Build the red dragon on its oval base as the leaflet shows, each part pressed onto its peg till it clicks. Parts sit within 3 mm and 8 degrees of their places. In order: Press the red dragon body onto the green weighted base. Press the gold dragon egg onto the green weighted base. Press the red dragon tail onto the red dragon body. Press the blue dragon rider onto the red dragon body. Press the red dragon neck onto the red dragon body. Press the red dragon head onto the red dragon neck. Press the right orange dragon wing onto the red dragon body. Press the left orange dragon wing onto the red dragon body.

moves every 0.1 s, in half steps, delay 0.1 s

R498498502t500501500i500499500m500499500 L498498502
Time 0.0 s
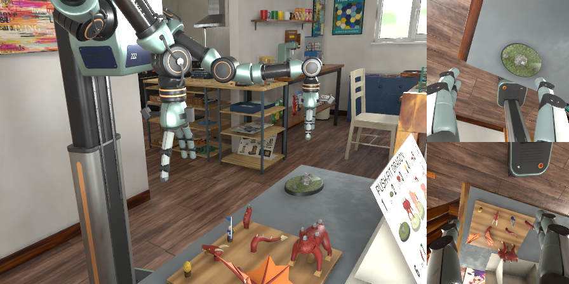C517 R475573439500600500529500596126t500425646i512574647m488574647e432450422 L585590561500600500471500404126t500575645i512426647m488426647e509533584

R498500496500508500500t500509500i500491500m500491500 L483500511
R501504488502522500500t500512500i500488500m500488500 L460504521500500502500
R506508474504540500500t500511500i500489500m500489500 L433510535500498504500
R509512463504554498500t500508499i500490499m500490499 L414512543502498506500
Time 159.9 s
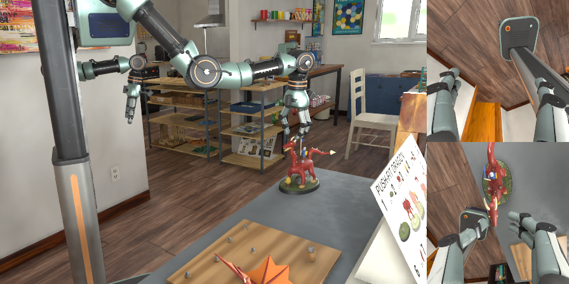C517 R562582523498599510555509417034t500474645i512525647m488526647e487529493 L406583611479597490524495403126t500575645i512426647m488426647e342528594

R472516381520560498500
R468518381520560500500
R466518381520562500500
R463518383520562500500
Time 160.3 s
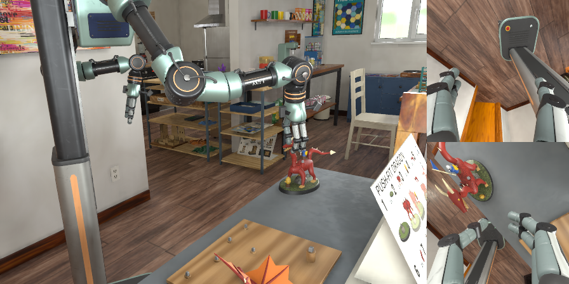C517 R555586497507597523513522403034t500474645i512525647m488526647e475531462 L406583610479597490524495403126t500575645i512426647m488426647e342528594

R463518387522562500500
R461520386522564502500
R462518395522564502500
R464520399524566504500
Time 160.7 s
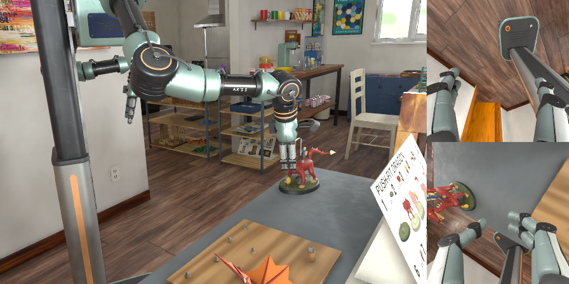C517 R548590473520593532468537413034t500474645i512525647m488526647e462516434 L406583610479597490524495403126t500575645i512426647m488426647e342528594

R469520411524564506500
R472520419523564508500
R477518436521558508500
R484514453519550508500
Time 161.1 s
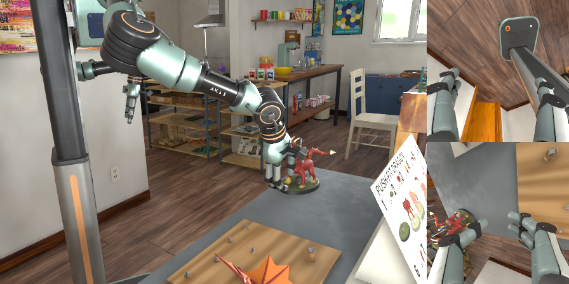C517 R542595455531588536431547444034t500474645i512525647m488526647e457502423 L406583610479597490524495403126t500575645i512426647m488426647e342528594

R490510473513534507500
R493506487508518505500
R496502496502508502500
hold
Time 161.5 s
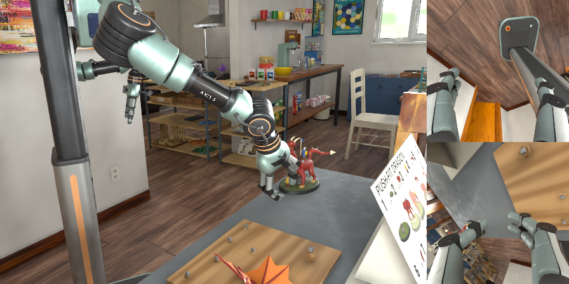C517 R541597451534587536421547460034t500474645i512525647m488526647e456501422 L406583610479597490524495403126t500575645i512426647m488426647e342528594

hold
hold
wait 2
R498496506
hold
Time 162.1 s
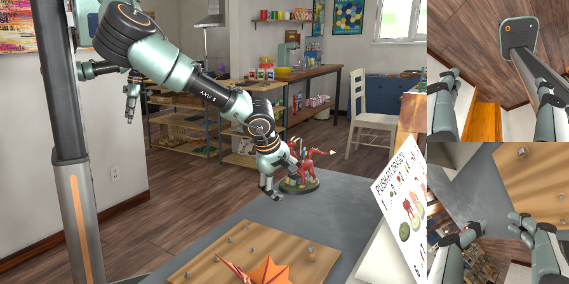C517 R541596451534587536421547460034t500474645i512525647m488526647e456501422 L406583610479597490524495403126t500575645i512426647m488426647e342528594

hold
hold
B500498496
B500492484
B499484467
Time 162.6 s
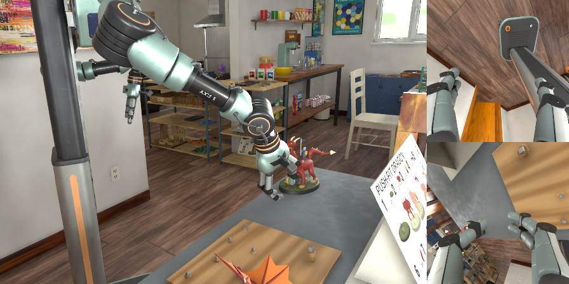C517 R540596450534587535421547461034t500474645i512525647m488526647e454501419 L407583610479597490524495403126t500575645i512426647m488426647e344528594

B498478452
B497472439
B497469434
B497469435
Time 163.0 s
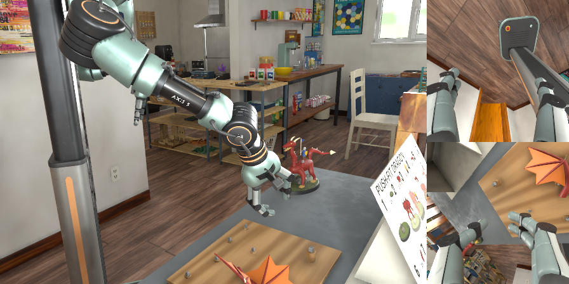C517 R527596420539587529416547473034t500474645i512525647m488526647e436501401 L420583598478597493508495400126t500575645i512426647m488426647e356528591

B497472440
R498494506500500498500 B498478451
B498484465
R499494508 B499493483
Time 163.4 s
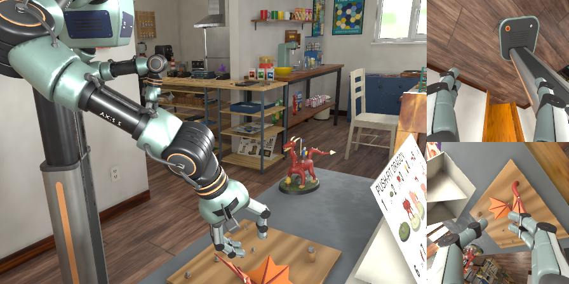C517 R508597388544587523413548488034t500474645i512525647m488526647e417500387 L433583582477597498492496400126t500575645i512426647m488426647e368528588

hold
hold
hold
hold
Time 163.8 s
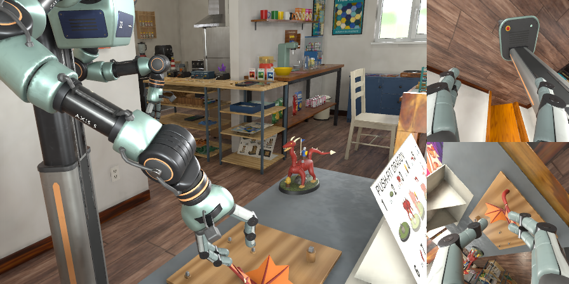C517 R506596387545587522413548489034t500474645i512525647m488526647e416501387 L434583581477597498490495401126t500575645i512426647m488426647e368528588

hold
hold
hold
hold
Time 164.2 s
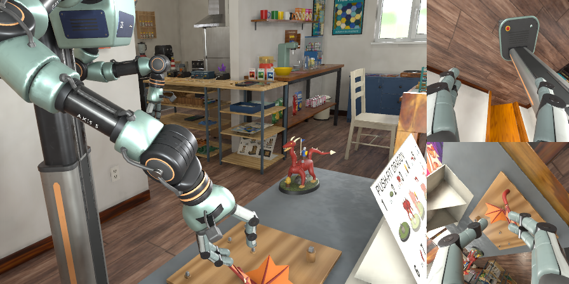C517 R506597386545587522413548489034t500474645i512525647m488526647e416501387 L433583581477597498490495401126t500575645i512426647m488426647e368528587

R498518502t500501500i500498500m500497499
R498540500t500504500i500495500m500494499
R498548500i500495500m500494500
R498540500t500504500i500496500m500496500
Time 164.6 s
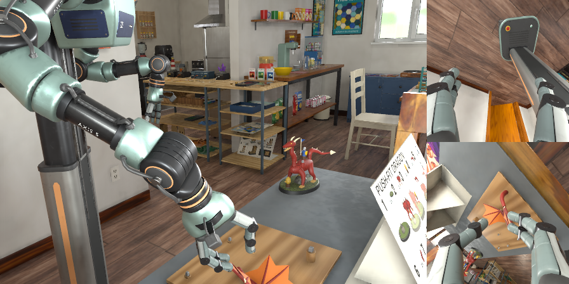C517 R506602386545587522413548489029t500476645i512523647m488522646e416510392 L434583581477597498490495401126t500575645i512426647m488426647e368528587

R498526502t500505499i500496499m500497499
R498512502t500502500i500499500m500499500
R498504502t500504499i500496499m500496499
Rt500499501i500500501m500500501
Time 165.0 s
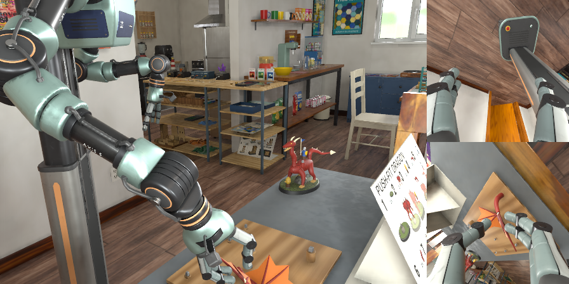C517 R506608386545587522413548489022t500480645i512519646m488519646e417514395 L434583581477597498490495401126t500575645i512426647m488426647e368528587

Ri500501500
hold
Ri500501500m500501500
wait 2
R508514505496500500500
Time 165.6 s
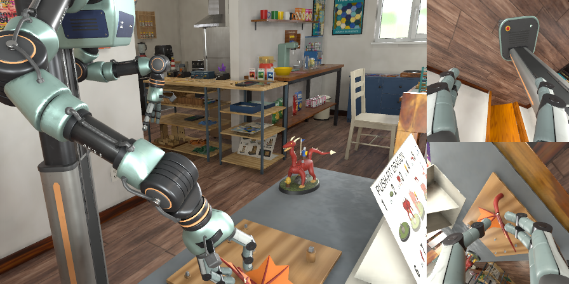C517 R506608386545587522413548489023t500480646i512520647m488519647e417514395 L434583581477597498490495401126t500575645i512426647m488426647e368528587

R515532509494498500500
R521544514494498500500
R523546514
R519538512
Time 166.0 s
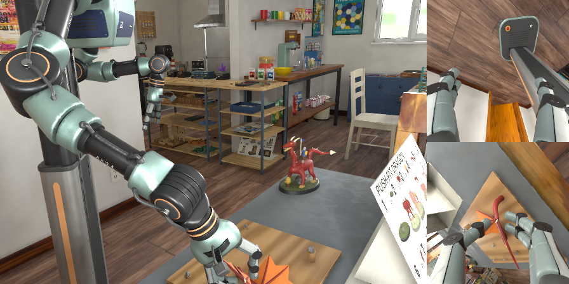C517 R510616388545587520413548487023t500480646i512520647m488519647e422523403 L434583581477597498490495401126t500575645i512426647m488426647e368528587

R515528509
R509518507
R504510504
R500504504
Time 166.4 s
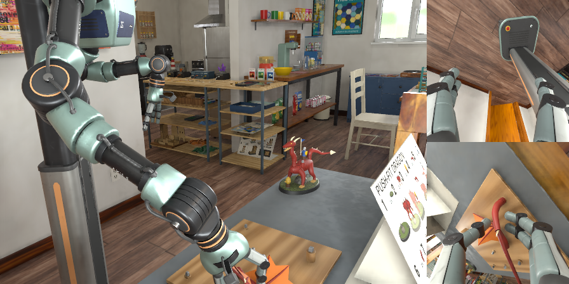C517 R513621389545587520413547487023t500480646i512520647m488519647e427526407 L434583581477597498490495401126t500575645i512426647m488426647e368528587

hold
hold
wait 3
R498498498
hold
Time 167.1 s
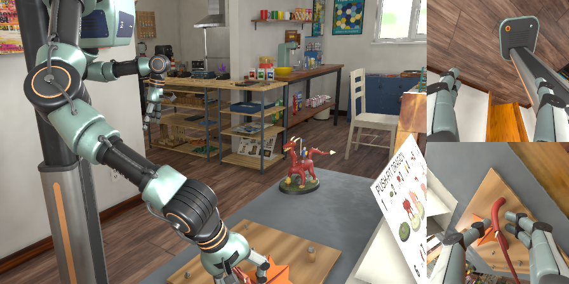C517 R513622389545587520413547487023t500480646i512520647m488519647e427527407 L434583581477597498490495401126t500575645i512426647m488426647e368528587

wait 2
Rt500506500i500495500m500495500
hold
Rt500506500i500495500m500495500
Rt500506500i500495500m500494500
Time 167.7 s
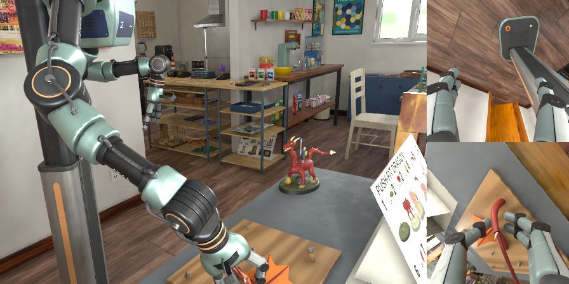C517 R513622389545587520413547487014t500484646i512516647m488516647e427527407 L434583581477597498490495401126t500575645i512426647m488426647e368528587

Rt500506500i500495500m500495500
Rt500506500i500495500m500494500
Rt500506500i500495500m500494500
Rt500501500i500495500m500494500
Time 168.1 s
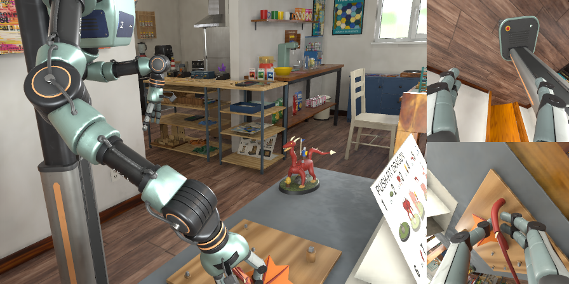C517 R513622389545587520413547487002t500491646i512510647m488510647e427527407 L434583581477597498490495401126t500575645i512426647m488426647e368528587

R498492502i500495500
R498480502t500506497i500497498m500496498
R500466502500498500500t500516493i500493496m500491495
R498454504498496500500t500522488i500488493m500486492
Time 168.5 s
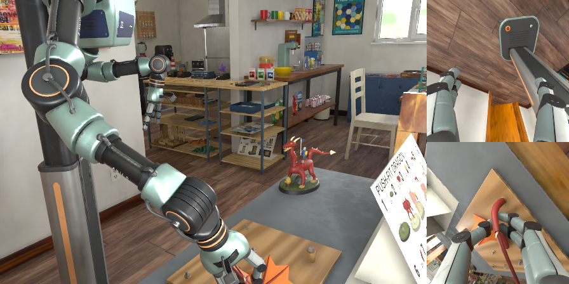C517 R513619389545587520413547487000t500491646i512507647m488507647e425525405 L434583581477597498490495401126t500575645i512426647m488426647e368528587

R501446512492486497500t500522488i500485493m500484492
R504444524486468495500
R507450533481450492500t500520489i500484493
R511464539475438490500
